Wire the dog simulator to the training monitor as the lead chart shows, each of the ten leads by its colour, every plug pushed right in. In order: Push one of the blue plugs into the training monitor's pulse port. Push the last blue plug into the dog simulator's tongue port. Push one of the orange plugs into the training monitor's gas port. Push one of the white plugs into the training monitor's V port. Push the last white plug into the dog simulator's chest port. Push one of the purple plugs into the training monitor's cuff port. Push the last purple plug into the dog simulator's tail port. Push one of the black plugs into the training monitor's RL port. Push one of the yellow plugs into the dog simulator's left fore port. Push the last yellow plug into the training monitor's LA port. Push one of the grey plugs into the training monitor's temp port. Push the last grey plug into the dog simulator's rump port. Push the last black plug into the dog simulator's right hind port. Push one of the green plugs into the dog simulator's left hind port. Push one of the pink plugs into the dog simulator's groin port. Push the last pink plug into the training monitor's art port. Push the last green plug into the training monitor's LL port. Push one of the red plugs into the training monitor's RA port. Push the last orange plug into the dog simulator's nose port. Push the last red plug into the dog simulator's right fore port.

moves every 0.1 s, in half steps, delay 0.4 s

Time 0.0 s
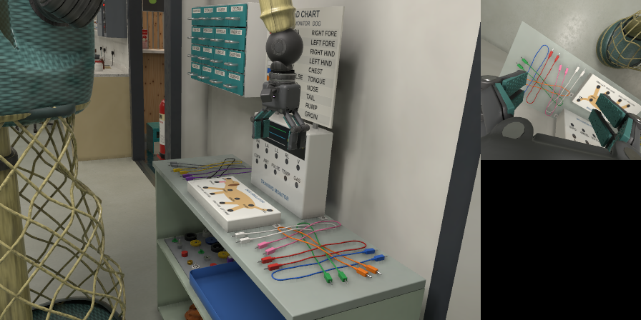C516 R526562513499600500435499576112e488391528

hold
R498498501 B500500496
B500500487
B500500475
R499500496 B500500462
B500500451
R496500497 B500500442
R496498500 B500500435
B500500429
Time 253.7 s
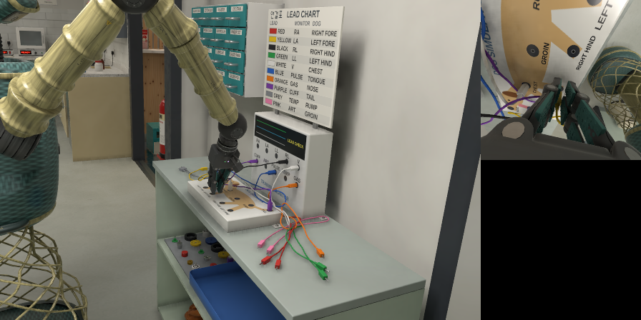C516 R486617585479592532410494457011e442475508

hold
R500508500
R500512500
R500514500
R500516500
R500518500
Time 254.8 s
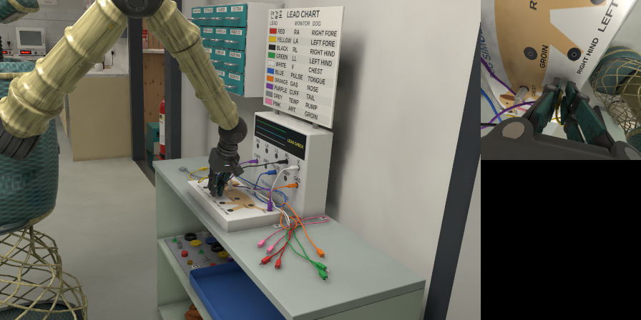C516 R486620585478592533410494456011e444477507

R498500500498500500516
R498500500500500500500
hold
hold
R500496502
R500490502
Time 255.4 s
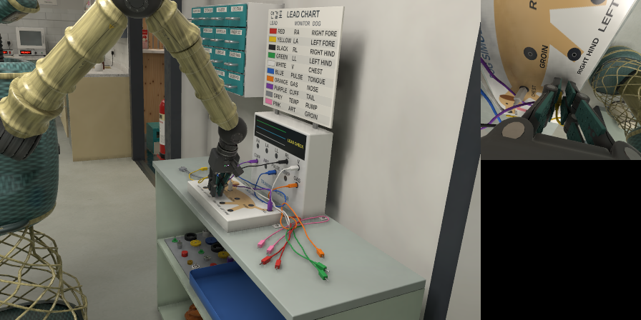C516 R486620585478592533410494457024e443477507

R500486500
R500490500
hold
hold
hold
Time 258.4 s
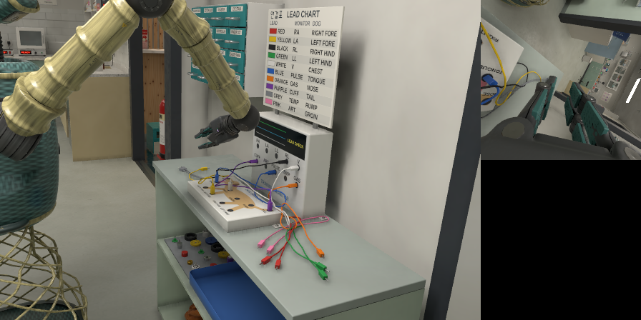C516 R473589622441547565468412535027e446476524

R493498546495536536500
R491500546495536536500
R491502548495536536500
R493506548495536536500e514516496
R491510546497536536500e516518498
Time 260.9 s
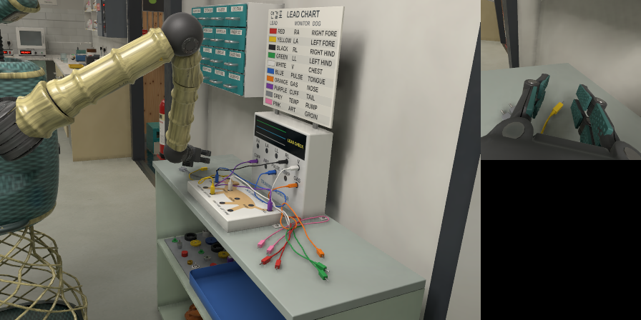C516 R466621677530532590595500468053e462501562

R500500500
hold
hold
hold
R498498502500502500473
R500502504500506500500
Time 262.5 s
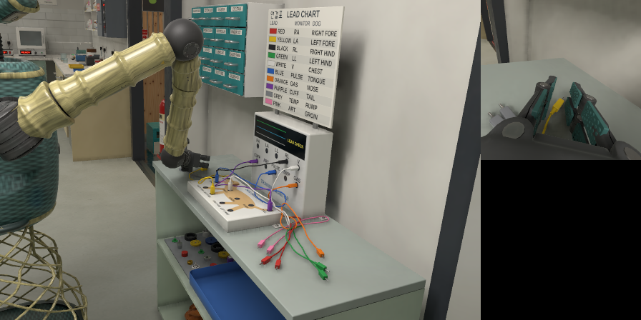C516 R467626679539532586591500459027e461504571

R500510500e504508500
R500508500e504506502
R498508500e504508504
R500500500
hold
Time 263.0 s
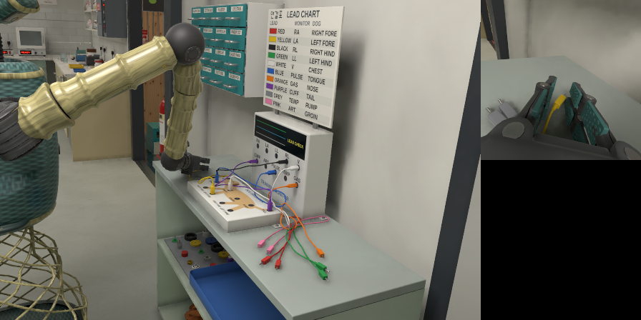C516 R466629679539532586591500459027e462507572

hold
R498500500
hold
hold
R498500500500500500472
hold
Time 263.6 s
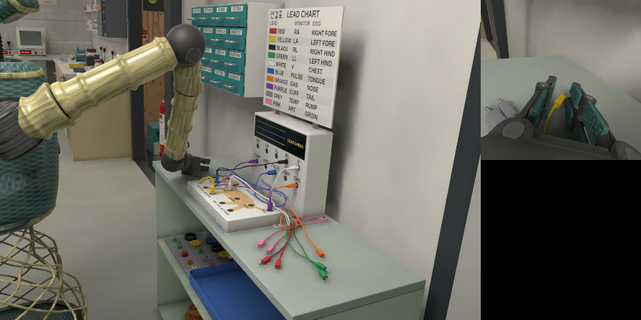C516 R467629679539532586591500459027e462507572

hold
hold
hold
hold
R502478498
R504454492500502502500
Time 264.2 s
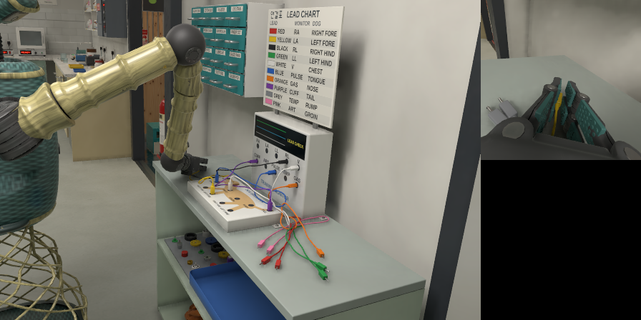C516 R466629679539532586591500459011e462507572

R508430480502506506500
R517418466508512508500e452418473
R527420446512518512500e428400495
R535426433514522514500e424404497
R541436421516524514500e438422481
R545446413516524516500e455442463
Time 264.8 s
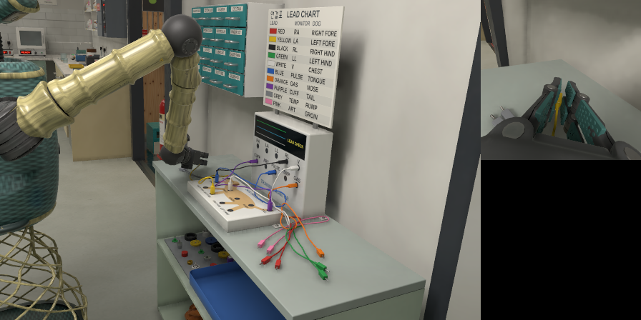C516 R468618675541532586590503456011e456494565

R547450411516524516500e461448453
R547448413516524516500e459448455
R545444415516524516500e451448459
R545444415516524516500e449450461
R547450411516526516500e455458453
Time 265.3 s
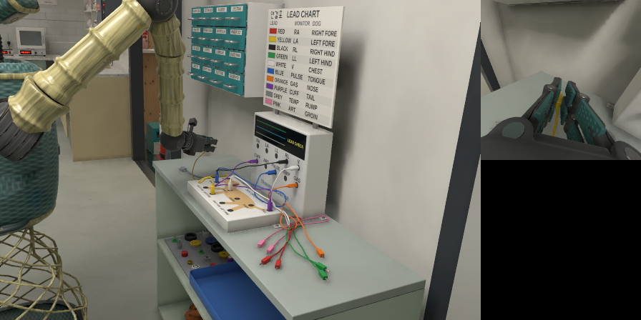C516 R478600655553527580577523441011e441474557

R549458409516526516500e467470441
R549480407516524516500e491488430
R553500405516524516500e513508422
R559522415516522514500e531524438
R565534435514520512500e539532463
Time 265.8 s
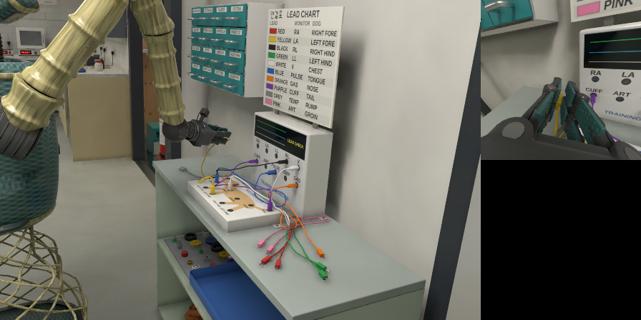C516 R491586630566525571558544431011e429461542

R560532475508514508500e534528505
R554524507504508504500e523520538
R540512521e515512540
R528504516e510508522
R520500510
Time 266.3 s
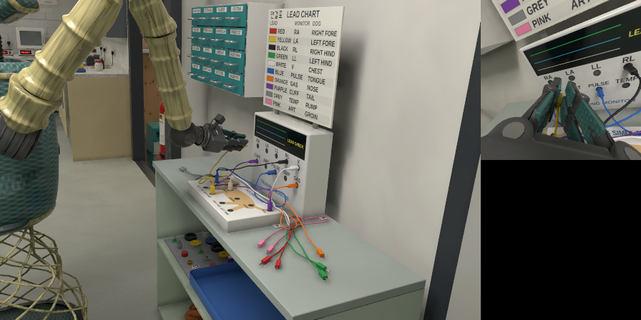C516 R505588610575525561538560429011e435466528

R512500506
R506500504
hold
hold
hold
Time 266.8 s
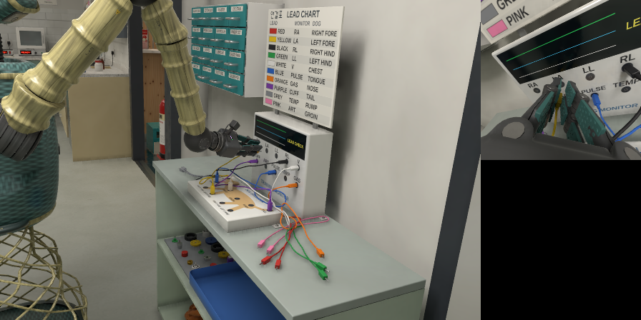C516 R516592612577526559534561429011e439470535

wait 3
R502498502
R504498504
R506500504
R506500504
R506498504
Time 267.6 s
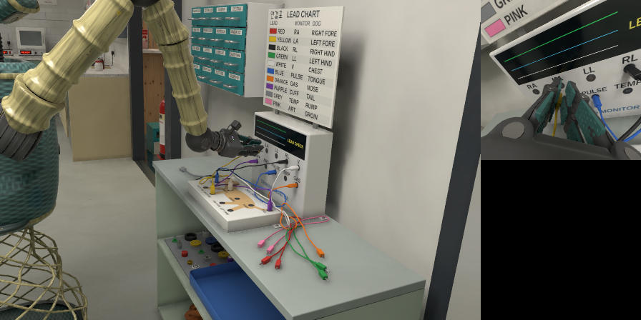C516 R517592613577526559534561429011e440470535

R508498504
R508500504
R508500504
R508498504
R508498506
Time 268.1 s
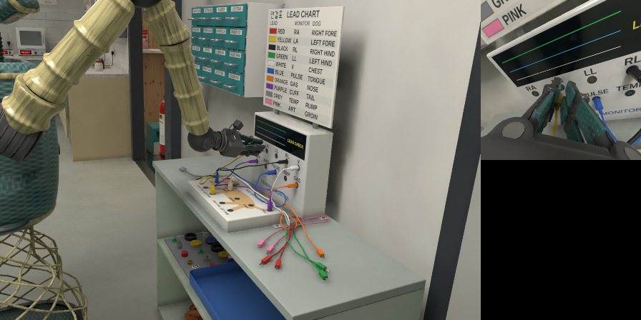C516 R518592613577526559534561429011e440470536

R510500506
R510500508
R512500508
R514500508
R516500510
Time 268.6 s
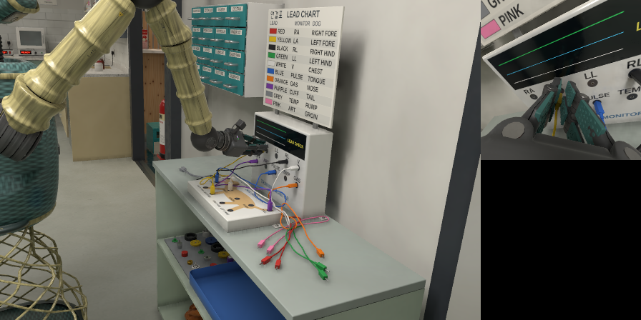C516 R521592614577526559534561429011e441471536

R520500512
R502502502500500500500
hold
hold
R502500504500500500500
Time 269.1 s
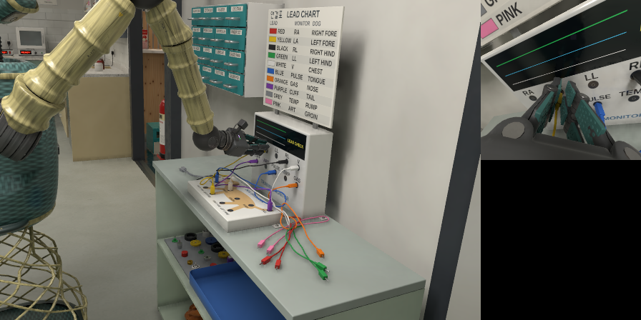C516 R522592615576527559534561429011e441471536

hold
hold
hold
R502502502
hold
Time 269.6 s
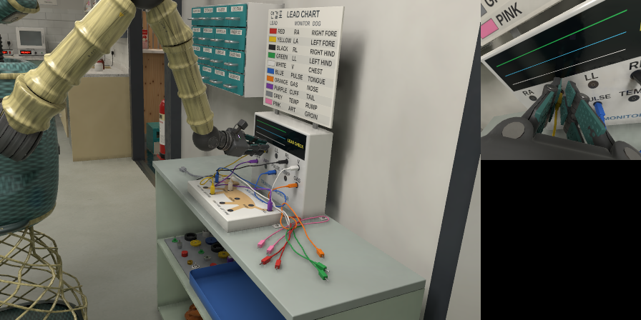C516 R522592615576526559534562429011e441471536

hold
R502502502500500500500
hold
hold
hold
R500498504
R500496506
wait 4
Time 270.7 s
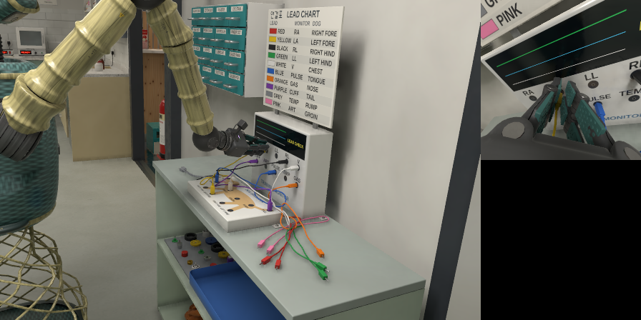C516 R522592615576526559534562429011e441471536

hold
R500496506500496502500
R502494506498492506500
R504494506496490510500
R506494504496490510500
R508494504498492508500
R510494506
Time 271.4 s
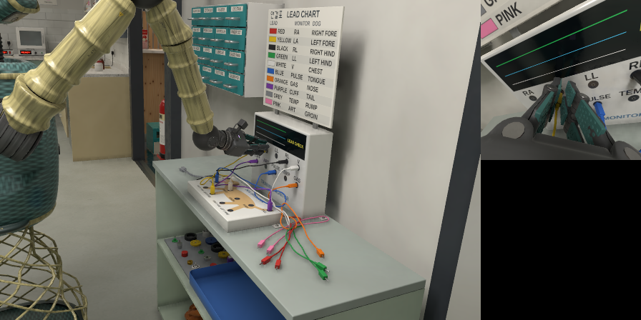C516 R522592615575528559533561429011e440470535

R512494508
R514494510
R516494510
R500502502500500500500
hold
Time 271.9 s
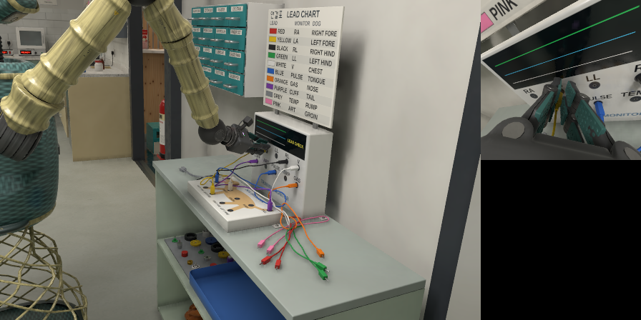C516 R522591615569536563533561428011e439470530

hold
R502500502
hold
hold
hold
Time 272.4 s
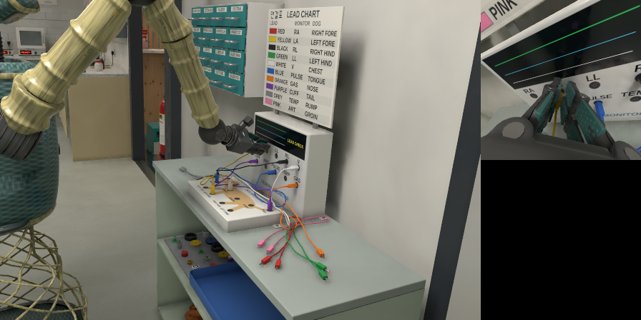C516 R522591615569536563533561428011e439469530

R500502502502502496500
R498502502504508490500
R498502502504510488500
R500502502504508492500
R500502502504506494500e493498560
R502502502504506492500e472486618
R500502502502508492500e456486653
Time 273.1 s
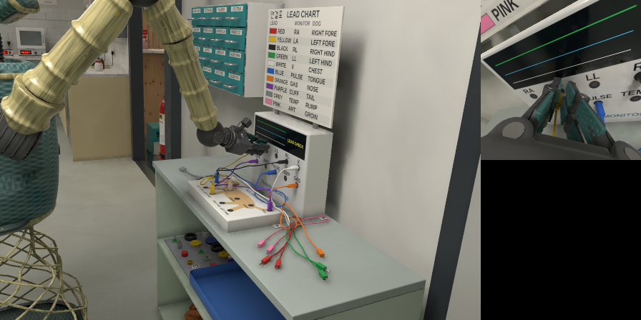C516 R522592615573531561534561428011e440470535

R502504500500508494500e445494667
R502500500e441506665
R502498502502504498500e448512633
R502496502e469510576
R502496502500502498500
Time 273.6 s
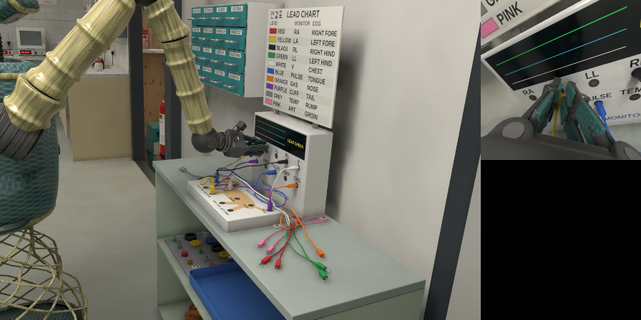C516 R521593615578524558534562429011e435468556

hold
hold
R504494500498494504500
R506492500496488510500
R506494500494486512500
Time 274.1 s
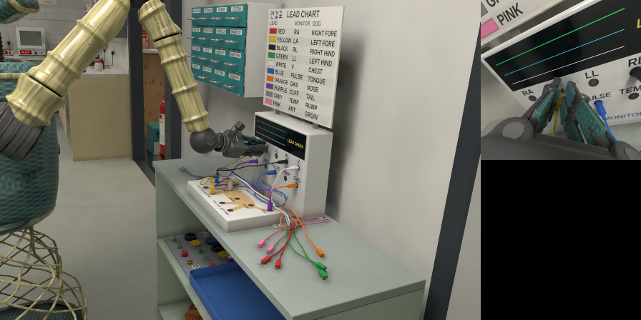C516 R521593615579523556533561428011e425470582

R504494502494486510500
R502496504498492506500
hold
hold
hold
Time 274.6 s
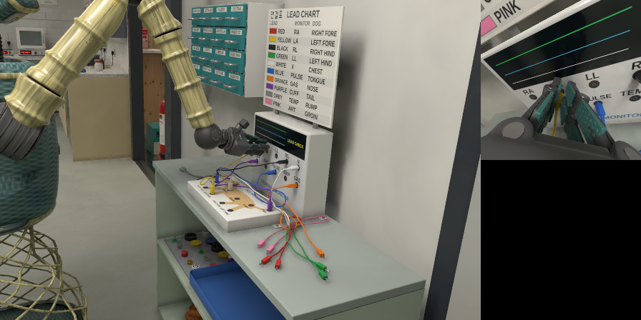C516 R522592615573531561534561428011e425467575

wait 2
R500500504
hold
R502500504
R504500506
R506500506
R508500508
R510500508
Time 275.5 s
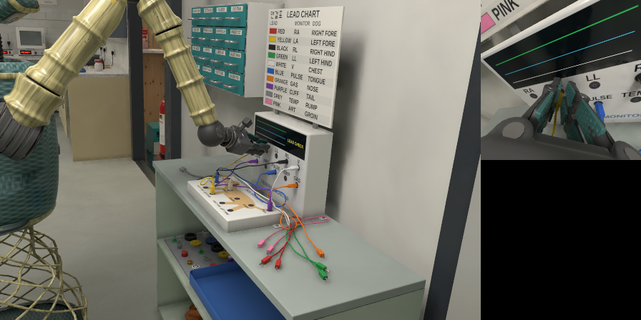C516 R522592615570533563534561429011e426466572

R512500508
R500502502500500500500
R500500502
hold
hold
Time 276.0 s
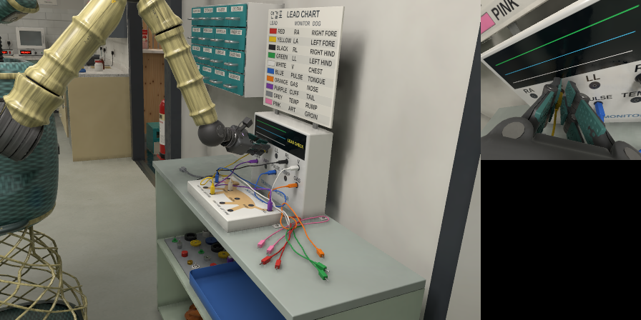C516 R522592615570534563535561429011e426466571

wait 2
R500500504
R504500506
R506500506
R510500508
R512500510
R516500510502500498500
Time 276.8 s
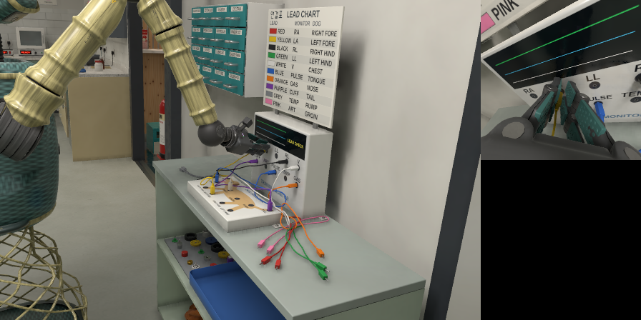C516 R522592615570534563534561429011e426466572

R518500512
R520500512
R502502502500500498500
hold
hold
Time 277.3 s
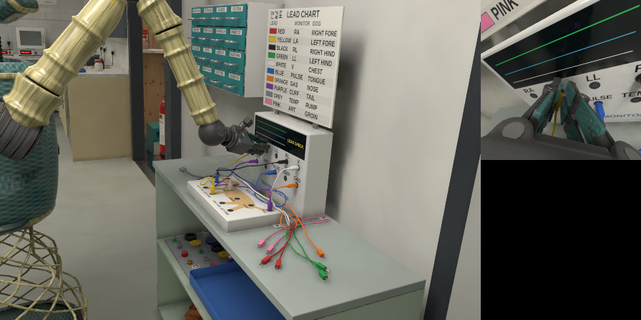C516 R522592615569535563534561429011e426466571

hold
hold
hold
R500500500
hold
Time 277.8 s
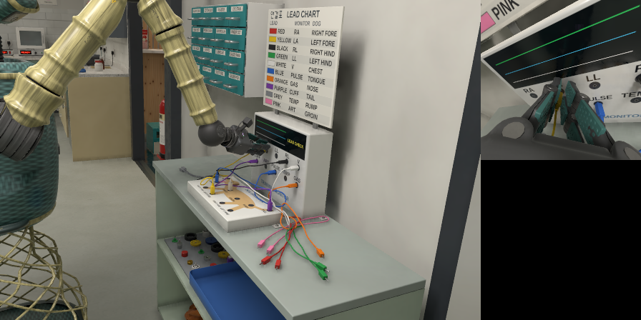C516 R522592615570534563535561429011e426466571

hold
hold
R500500500500500500512
hold
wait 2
R498500502500502498500
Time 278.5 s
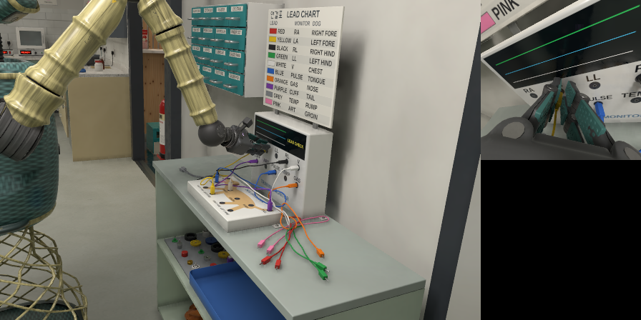C516 R522592615570534563535561429011e426466571

R498500502504506494500
R494500502506510488500
R492502500506512486500
R494502500506510488500
R496500500504506492500
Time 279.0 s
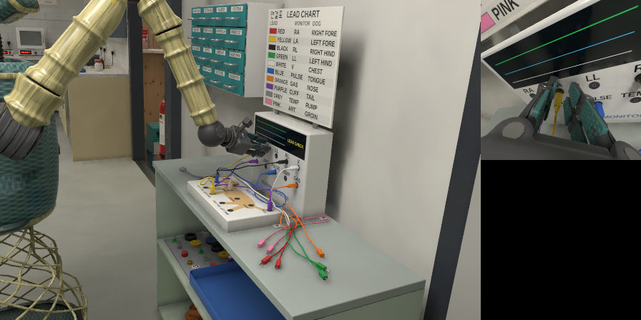C516 R522592615572532562535561429023e426466573

R498500500
hold
hold
hold
R498504498508500500500
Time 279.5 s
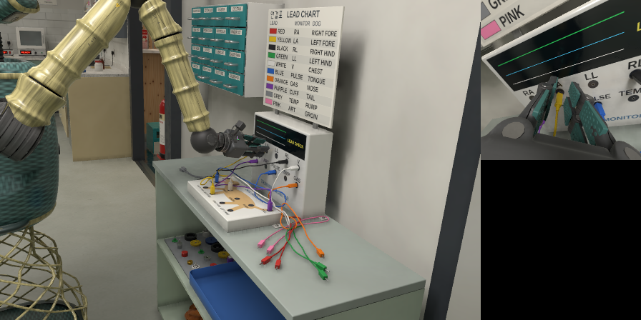C516 R521592615578523558535561429023e426469579

R496506498518502498500
R496508498520502498500
R496508498518500498500
R496504498512500498500
hold
hold
